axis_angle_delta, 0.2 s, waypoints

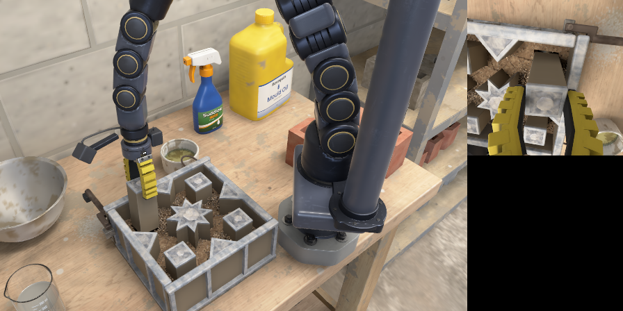R 329 55 158, -1 15 -99, 71 -69 -11, 37. Camera 102 594 703, 9 -75 -65, -99 -12 0

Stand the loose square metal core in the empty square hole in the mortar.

position: 0.0 0.5 -0.4; rotation: -0.98 -0.11 0.14 3.5; gripper: 0.2
